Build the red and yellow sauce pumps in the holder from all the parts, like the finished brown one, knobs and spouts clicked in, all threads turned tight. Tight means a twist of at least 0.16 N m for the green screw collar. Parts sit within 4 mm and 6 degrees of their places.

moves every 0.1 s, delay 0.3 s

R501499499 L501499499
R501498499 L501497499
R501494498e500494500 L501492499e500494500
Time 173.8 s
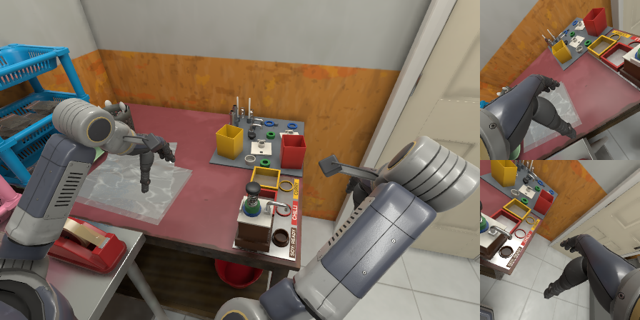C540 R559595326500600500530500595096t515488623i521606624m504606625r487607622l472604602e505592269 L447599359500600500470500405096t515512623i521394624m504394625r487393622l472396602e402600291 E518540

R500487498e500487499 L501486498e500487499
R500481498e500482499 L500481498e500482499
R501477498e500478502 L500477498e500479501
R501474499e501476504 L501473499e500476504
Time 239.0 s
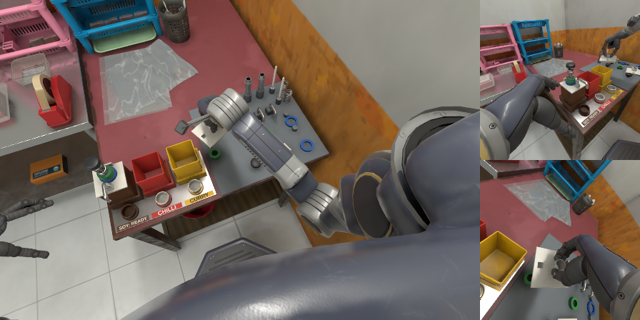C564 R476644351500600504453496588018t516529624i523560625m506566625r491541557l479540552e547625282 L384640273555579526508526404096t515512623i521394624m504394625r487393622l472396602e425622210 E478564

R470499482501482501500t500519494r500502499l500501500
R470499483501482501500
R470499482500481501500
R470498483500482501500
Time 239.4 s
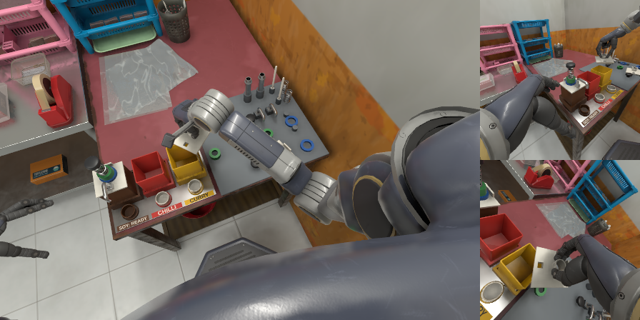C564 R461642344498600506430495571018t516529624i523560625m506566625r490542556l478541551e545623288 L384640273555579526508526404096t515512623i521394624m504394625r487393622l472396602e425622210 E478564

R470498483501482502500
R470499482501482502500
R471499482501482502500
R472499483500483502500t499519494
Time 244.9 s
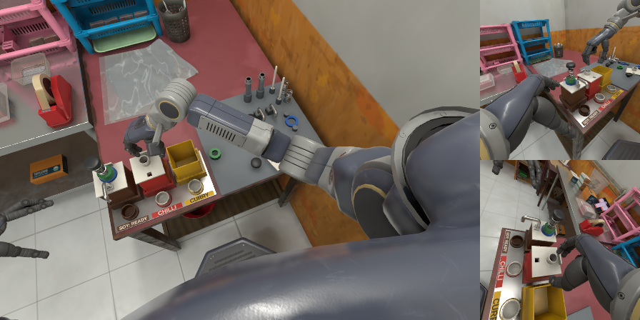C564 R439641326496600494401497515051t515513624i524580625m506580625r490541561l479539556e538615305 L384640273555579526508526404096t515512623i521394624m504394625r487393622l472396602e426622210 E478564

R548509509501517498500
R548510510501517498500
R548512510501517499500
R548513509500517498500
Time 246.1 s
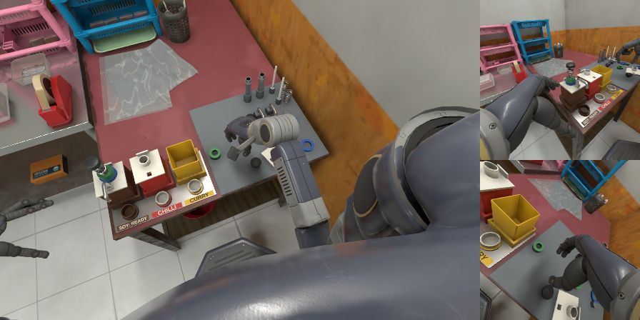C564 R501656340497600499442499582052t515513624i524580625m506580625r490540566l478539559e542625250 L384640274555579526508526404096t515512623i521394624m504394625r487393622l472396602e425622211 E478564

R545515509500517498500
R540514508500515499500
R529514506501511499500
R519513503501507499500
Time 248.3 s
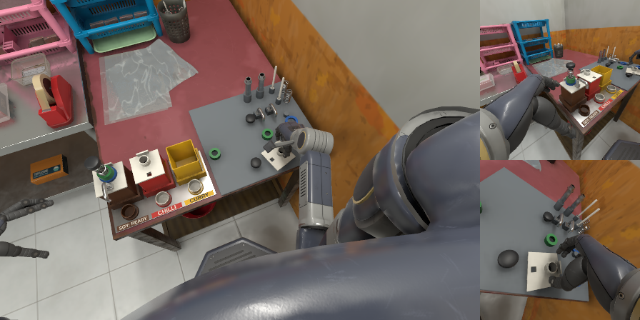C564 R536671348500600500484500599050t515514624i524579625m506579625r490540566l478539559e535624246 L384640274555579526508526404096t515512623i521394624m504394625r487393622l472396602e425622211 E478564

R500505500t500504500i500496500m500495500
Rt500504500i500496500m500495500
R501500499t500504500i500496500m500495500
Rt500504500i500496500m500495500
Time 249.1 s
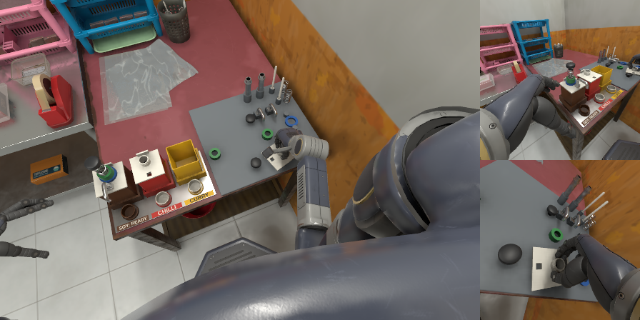C564 R536678348500600500484500599028t515524624i523568625m506566625r490540566l478539559e535623245 L384640274555579526508526404096t515512623i521394624m504394625r487393622l472396602e425622211 E478564

Ri500496500
Ri500495500
R501499500t500507499i500499500m500497499
R501493499t501514497i499497499m500494498r500500498l501500498
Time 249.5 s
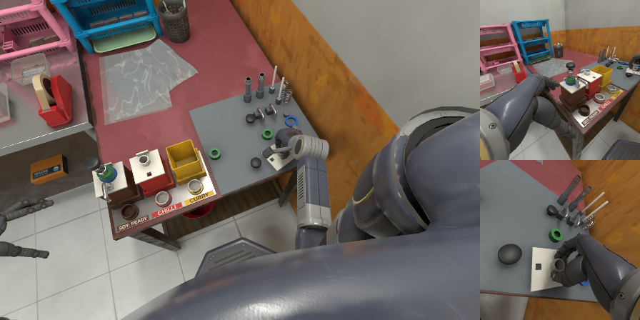C564 R536678348500600500484500599025t515524625i524564625m506565626r490540566l478539559e535623245 L384640274555579526508526404096t515512623i521394624m504394625r487393622l472396602e425622211 E478564

R499485499t501513497m500495498r500500497
R494477498501497500500t501512497i499494498m500494498l501501497
R487472498501494500500t501513496i499493497m500493497r500500497e499500500
R476474496501489501500t501515496i499492497m499492497r500500497l501500498
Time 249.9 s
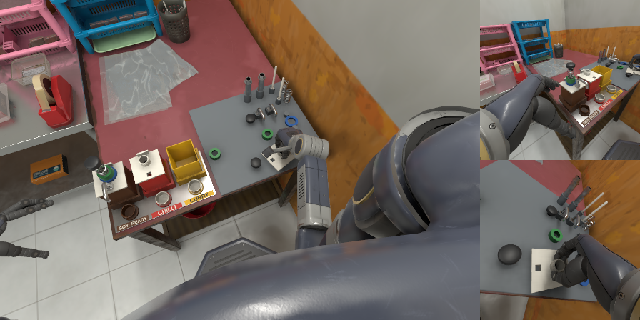C564 R536676347500600500484500599022t515526624i524563626m506564625r490540565l479539558e535623245 L384640273555579526508526404096t515512623i521394624m504394625r487393622l472396602e425622211 E478564

R468477495501485501500t501517495i499491497m499491496l500500498
R462479494501483500500t502520494m499490496r500500497l500500498
R461481494501482500500i498490497l500500498
R460483494501482501500t502520494r500501497l500501498
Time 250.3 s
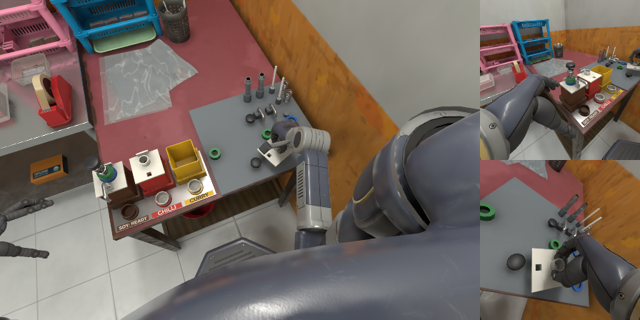C564 R528665346500600501472499596021t515526624i524563625m506563625r490540561l479540555e536623245 L384640274555579526508526404096t515512623i521394624m504394625r487393622l472396602e425622211 E478564

R460482494501482501500l500501498
R460482494501482501500
R461482495502482501500r499501498l500501498
R461482495502482501500
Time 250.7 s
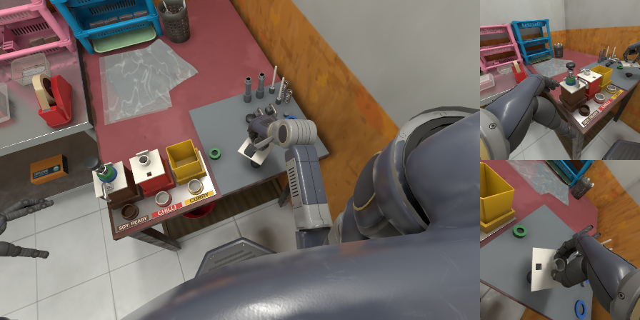C564 R512658344500600503450497586021t515527624i524562625m506563625r490540559l479540553e540624247 L384640274555579526508526404096t515512623i521394624m504394625r487393622l472396602e425622211 E478564

R460482494501482501500
R460483494500482502500t501520494r500502499
R461484494501482502500
R461488494501482502500
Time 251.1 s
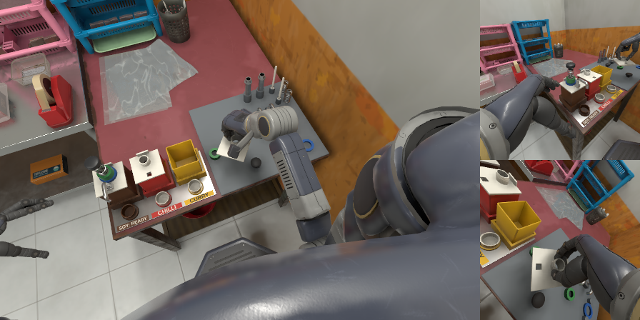C564 R491649342498600505425495566021t515527624i523562625m505563625r490541556l478542551e547627262 L384640273555579526508526404096t515512623i521394624m504394625r487393622l472396602e425622211 E478564

R461492494501482502500e506493543
R461495494501482502500
R463497495501483502500
R468500496501486502500
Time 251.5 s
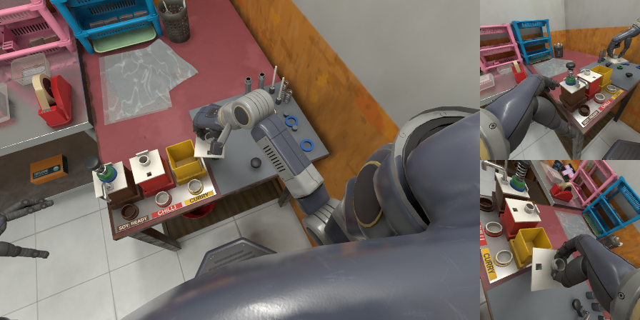C564 R475643340495600505411493546021t515527624i523562625m505563625r490543556l478542551e549626276 L384640273555579526508526404096t515512623i521394624m504394625r487393622l472396602e425622210 E478564

R475504497500489502500
R484510497500492501500
R492514498500496501500
R498510499t500516496i499492497m500491497
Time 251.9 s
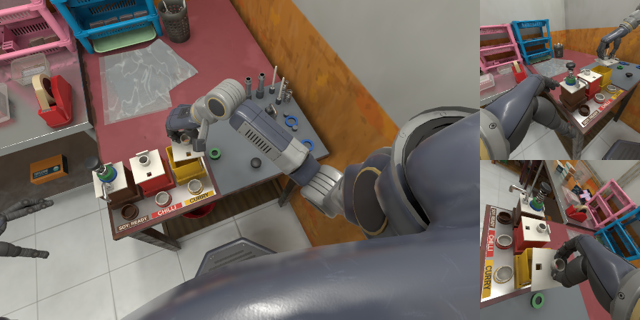C564 R458642337492600505403492522021t515527624i523562625m505563625r490543556l478542551e549621292 L384640273555579526508526404096t515512623i521394624m504394625r487393622l472396602e425622210 E478564

Rt500513497i499493498m501493498
R501500500501500501500
R501500500
hold
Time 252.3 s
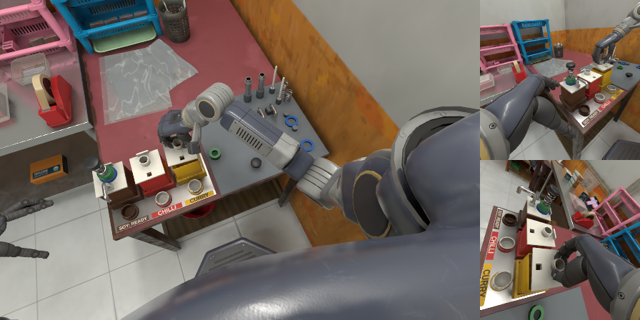C564 R453647336491600504401491514021t515527624i523562625m505563625r490543556l478542551e547620295 L384640273555579526508526404096t515512623i521394624m504394625r487393622l472396602e425622210 E478564

hold
hold
hold
hold
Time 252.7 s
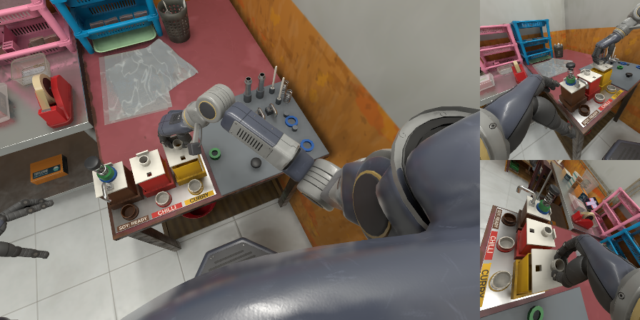C564 R453648337491599505401490514021t514526624i524562625m507563625r490543556l478542551e547621295 L384640273555579526508526404096t515512623i521394624m504394625r487393622l472396602e425622210 E478564

R502499499
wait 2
Rt502515496i499494498m499493497
hold
R501499499499500500500
R501500498498501501500
R501501498498502502500
R501502499
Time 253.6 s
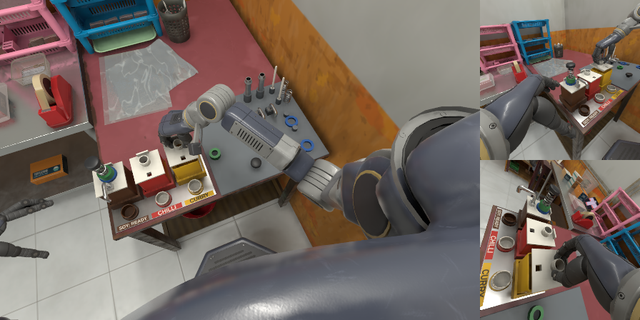C564 R453648337491599505401490514021t515526624i524562625m506563625r490543556l478542551e547621294 L384640273555579526508526404096t515512623i521394624m504394625r487393622l472396602e425622210 E478564

R501503499
R501504499
R503504498
R506502497
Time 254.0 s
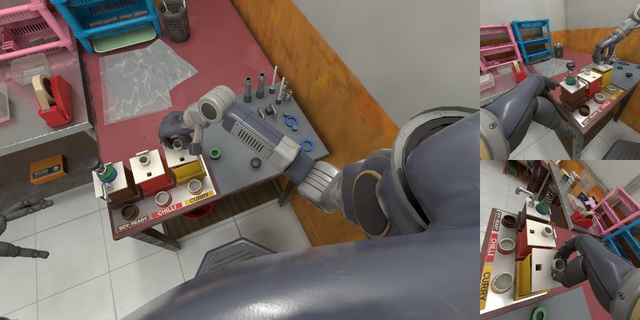C564 R453648336489599502402489516021t515526624i524562625m506563625r490543556l478542551e547621293 L384640273555579526508526404096t515512623i521394624m504394625r487393622l472396602e425622210 E478564

R505502498499500498500
R502504499497500494500
R499505501497500493500
R497504501498500495500
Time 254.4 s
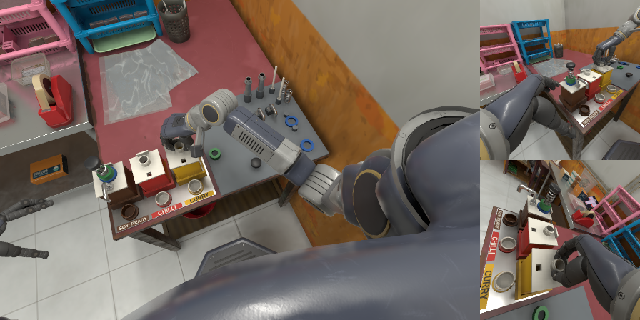C564 R454650335489599502402489516021t515526624i524562625m506563625r490543556l478542551e548622291 L384640273555579526508526404096t515512623i521394624m504394625r487393622l472396602e425622210 E478564

R498503500499500497500
R500501500
hold
hold
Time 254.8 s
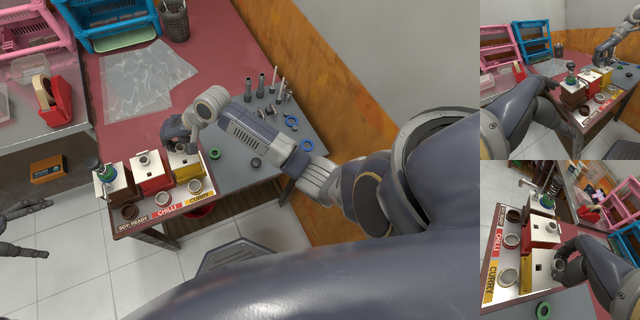C564 R454652336498600499401498516021t515526624i524562625m506563625r490543556l478542551e546620297 L384640273555579526508526404096t515512623i521394624m504394625r487393622l472396602e425622210 E478564

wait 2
Rt501507499i499497499m500496499
R501499499t499500500i500499500m500499500
R501498499t500499500i500501500m500502500
R501496499t500498500i500503500m500503500
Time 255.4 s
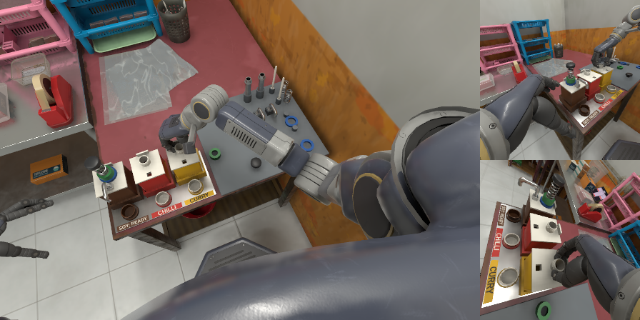C564 R453653336499600498401499516021t515526624i524562625m506563625r490543556l478542551e545619297 L384640273555579526508526404096t515512623i521394624m504394625r487393622l472396602e425622210 E478564

R502488500t500497500i500504500m500504500
R503480500t500492500i500510500m500510500r500499502l500499501
R509476501499502500500t500485500i500518500m500517500r500497503l501498505
R516477502499505500500t500479500i500523500m500523500r500498506l500499504
R529486505500510500500t500485500i500518500r500499504l501498504
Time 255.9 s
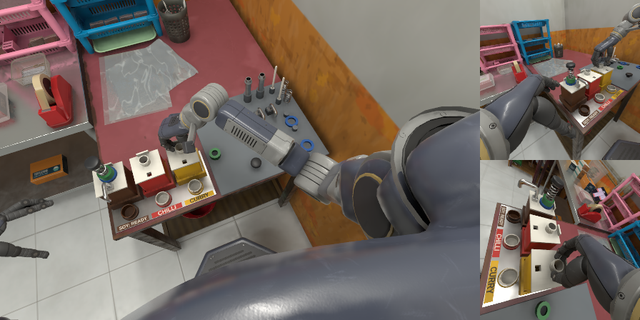C564 R454650336499600498401499516027t515523624i524565625m506566625r490543556l478542551e545619298 L384640273555579526508526404096t515512623i521394624m504394625r487393622l472396602e425622210 E478564

R540496507500513500500r500500503l500499504
R548505508500515500500r500500502l501499504
R551512508500517499500r500500502l500501503
R552515508500518499500r500500502l500500502
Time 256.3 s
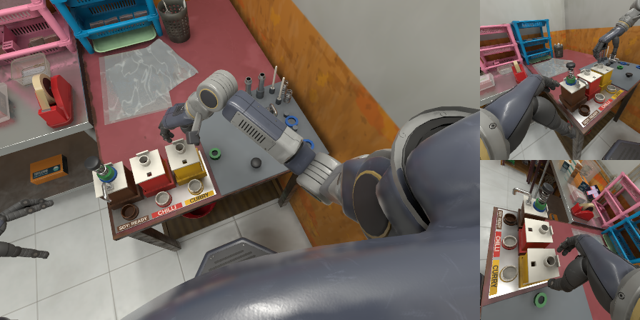C564 R461641337498600498403499525069t514504625i524588625m506588626r490541561l478540555e548620296 L384640273555579526508526404096t515512623i521394624m504394625r487393622l472396602e426622210 E478564

R552517509501517499500r500500502l500500501
R552518509501517499500r500500502
R552518509500517499500r500500502
R552517510500517499500
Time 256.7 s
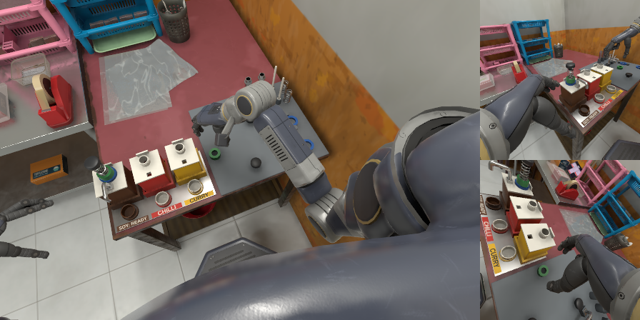C564 R482646341498600499413499549074t514502624i524591625m506591625r490540563l478539559e551626276 L384640273555579526508526404096t515512623i521394624m504394625r487393622l472396602e425622210 E478564

R552517509500517499500
R551517509500517499500
R551517509500518499500
R552517509501518499500
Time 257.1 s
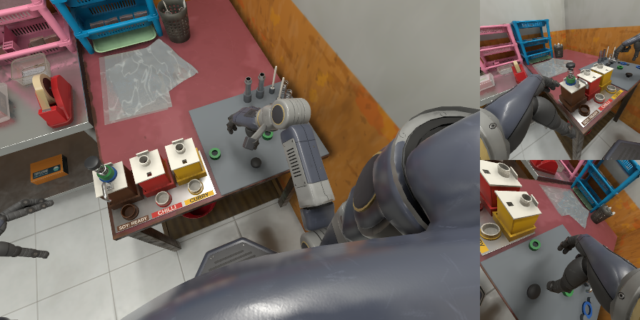C564 R505653346498600500428499570074t514502624i524591625m506591625r490540566l478539559e545626259 L384640273555579526508526404096t515512623i521394624m504394625r487393622l472396602e425622211 E478564

R552517509501517499500
R551517508500517499500
R551516509500517499500
R549516509500516500500
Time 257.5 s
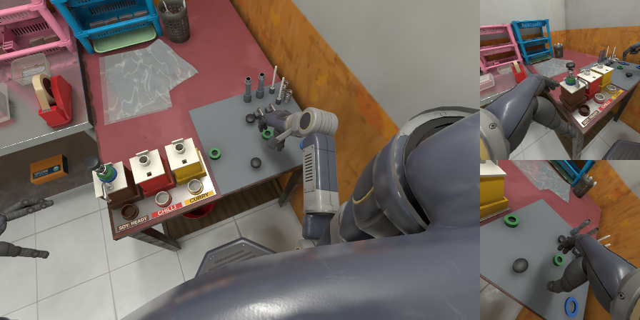C564 R528661350499600500450499587074t514502624i524591625m506591625r490540566l478539559e540626254 L384640273555579526508526404096t515512623i521394624m504394625r487393622l472396602e425622211 E478564

R545516508501515500500
R535515506501512499500
R523514503500508499500
R512508501500504499500
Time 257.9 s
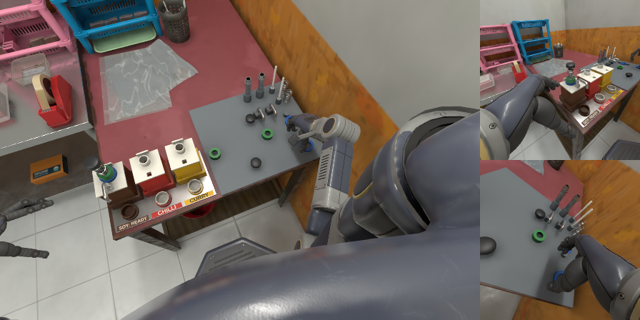C564 R550669354499600500474500596074t514502624i524591625m506591625r490540566l478539559e540626256 L384640273555579526508526404096t515512623i521394624m504394625r487393622l472396602e425622211 E478564

R504503500
hold
hold
hold
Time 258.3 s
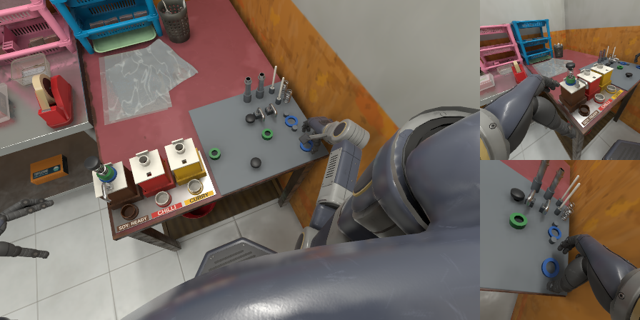C564 R561675356500600501487499599074t514502624i524591625m506591625r490540566l478539559e541626259 L384640273555579526508526404096t515512623i521394624m504394625r487393622l472396602e425622210 E478564

hold
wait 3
R500507499500501500500t501505500i500495500m500495500
R500515499
R500516499i500495500m500495500
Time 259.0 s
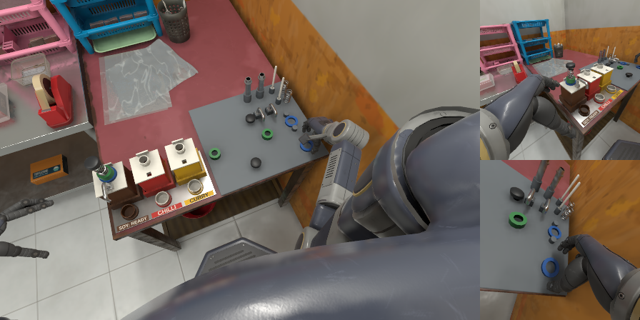C564 R562675356500600501487499599074t514502624i524591625m506591625r490540566l478539559e541626258 L384640273555579526508526404096t515512623i521394624m504394625r487393622l472396602e425622210 E478564

R501512499t500504500i500495500m500495500
R500508499t500504500i500495500m500495500
R500504500t500504500i500495500m500495500
Rt500504500i500495500m500495500
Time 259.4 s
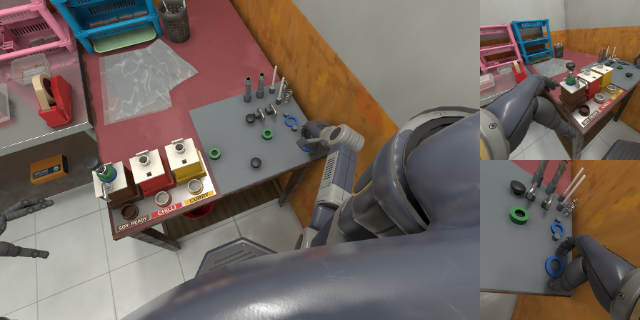C564 R561681356500600501487499599063t515507624i524585625m506586625r490540566l478539559e541626258 L384640273555579526508526404096t515512623i521394624m504394625r487393622l472396602e425622210 E478564

Rt500505500i500495500m500495500
Rt500505500i500495500m500495500
Rt500505500i500495500m500495500
R501502499t500505500i500495500m500495500
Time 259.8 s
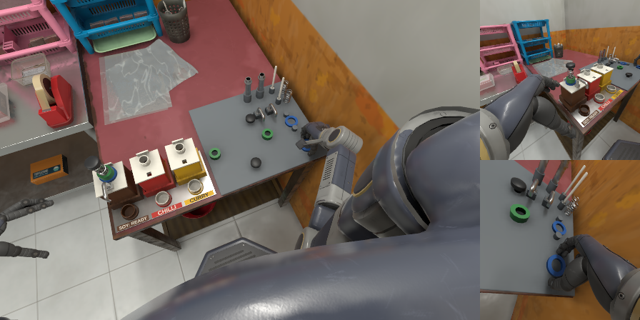C564 R561682357500600501487499599055t515509624i524580625m506580625r490540566l478539559e541626259 L384640274555579526508526404096t515512623i521394624m504394625r487393622l472396602e425622211 E478564

Rt500505500i500495500m500495500
R501503499t500505500i500495500m500495500
R500504499t500506500i500495500m500495500
R500506499i500495500m500495500
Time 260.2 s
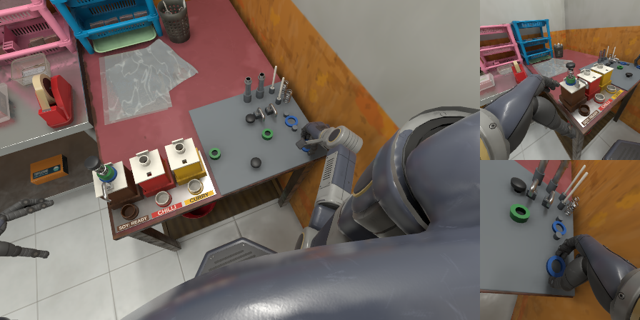C564 R561682357500600501487499599046t515512624i524573625m506574625r490540566l478539559e541626259 L384640274555579526508526404096t515512623i521394624m504394625r487393622l472396602e425622211 E478564

R500507499t500501500i500500499m500495500
R500506499t500504500i500498500m500499500
R500503499500500501500t500509499i499497499m500498499r500500498l501500498
R500502498t500510499i499496499r500500497
R500501498t500511499m500497499l501500497
R501499499r500500497
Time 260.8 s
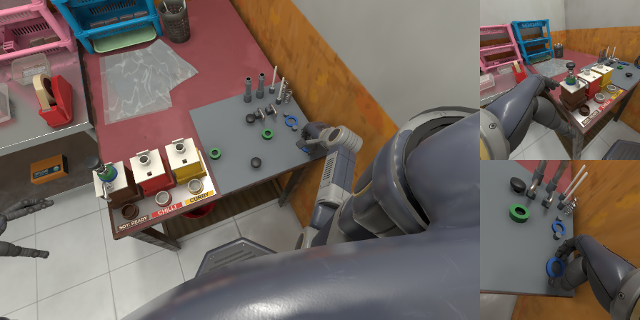C564 R562682357501600501488499599043t515511624i524570625m506569625r490540566l478539559e541626259 L384640274555579526508526404096t515512623i521394624m504394625r487393622l472396602e425622211 E478564

R500497499i500496500r500500497l500500497
R500492499t501508500
R498486499501499500500t501506500i500497500m500497499r500501498l500501498
R492481497501497500500
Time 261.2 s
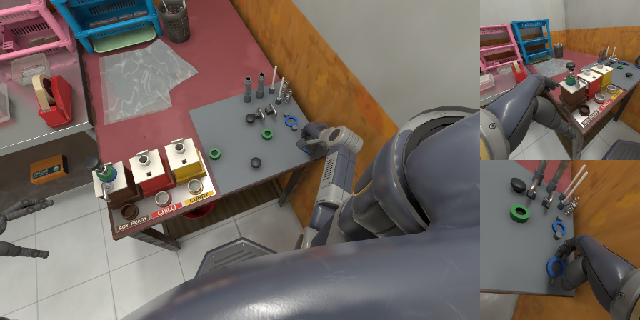C564 R561682356500600501488499599041t515513624i523569625m506570625r490540563l479539557e541626258 L384640274555579526508526404096t515512623i521394624m504394625r487393622l472396602e425622211 E478564

R483478495500494500500l500501499
R471479493500490499500
R460482490501486498500e490498489
R455483488501484499500
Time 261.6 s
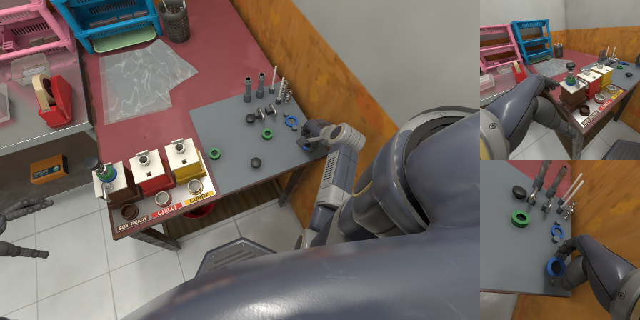C564 R559676356500600502486498599041t515513625i524569626m506570625r490541560l479540554e540626257 L384640273555579526508526404096t515512623i521394624m504394625r487393622l472396602e425622210 E478564

R454483488501484499500
R452483488501484499500t500507499
R453483488501484499500
R453484488501484499500
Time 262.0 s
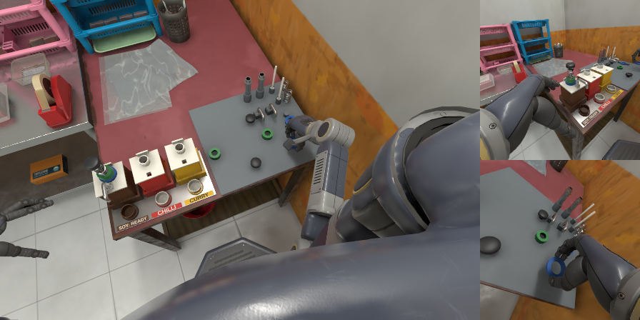C564 R543667352502600503467498594041t515513625i524569626m506570625r490541560l479540554e537625253 L384640273555579526508526404096t515512623i521394624m504394625r487393622l472396602e425622211 E478564

R453484488501484500500
R453483488501483500500
R453483488501483499500
R453483488502484499500
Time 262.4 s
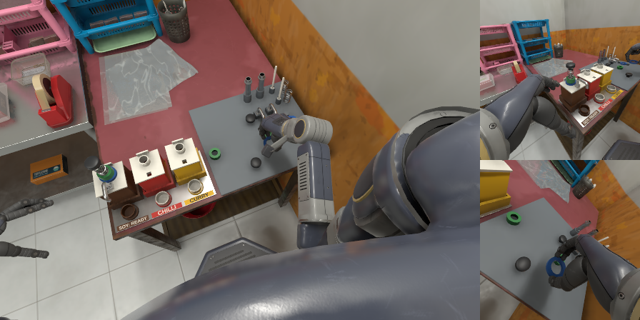C564 R521660347503600505444498583041t515513624i524569626m506570625r490541560l479540554e537625249 L384640274555579526508526404096t515512623i521394624m504394625r487393622l472396602e425622211 E478564

R454483488502484500500
R454483488501484500500
R453483488501484500500
R454483488502484501500
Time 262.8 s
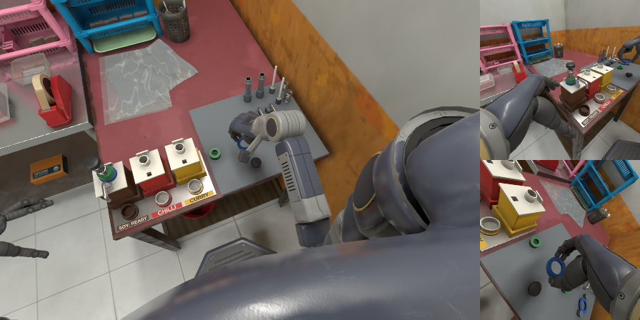C564 R500653342504600508425497566041t515513624i524569626m506570625r490541560l479540554e543626253 L384640274555579526508526404096t515512623i521394624m504394625r487393622l472396602e425622211 E478564

R454484488502483501500t500508500i499496499e512495551
R453487488501483500500r499501499
R453490488501484500500t500509500i499495499r499501498l500501499
R451493487502483501500t500509499
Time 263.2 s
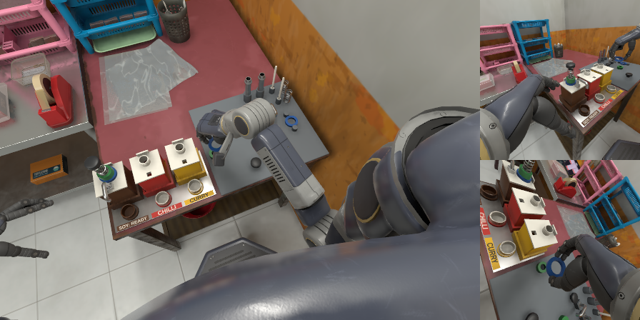C564 R478645337502599511411496545041t515513624i524569626m506570625r490541560l479540554e549626270 L384640273555579526508526404096t515512623i521394624m504394625r487393622l472396602e425622210 E478564

R451496487502483502500
R451498487502483502500m500496499
R452499488502483502500
R458501490501485502500
